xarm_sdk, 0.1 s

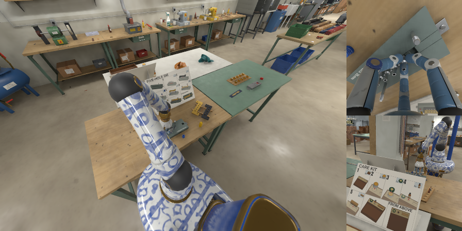R 343 -212 37, 0 -1 -100, 100 9 0, 8, tips 0 -12 146, 10 6 147, -12 6 146. Base. Camera -7 94 761, 44 -48 -76, -74 -68 0
arm.set_servo_cartesian([343.0, -212.1, 37.0, -179.8, 0.3, 95.4])
arm.set_gripper_position(49)
arm.move_thumb(0.0, -11.6, 146.3)
arm.move_index(9.6, 5.8, 146.7)
arm.move_middle(-11.7, 6.4, 146.2)
base.move(0.0, 0.0, 0.0)

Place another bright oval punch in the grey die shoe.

arm.set_servo_cartesian([343.0, -212.4, 37.0, -179.8, 0.3, 95.4])
arm.set_gripper_position(60)
arm.move_thumb(0.0, -12.3, 146.3)
arm.move_index(10.6, 6.8, 146.7)
arm.move_middle(-12.7, 7.4, 146.2)
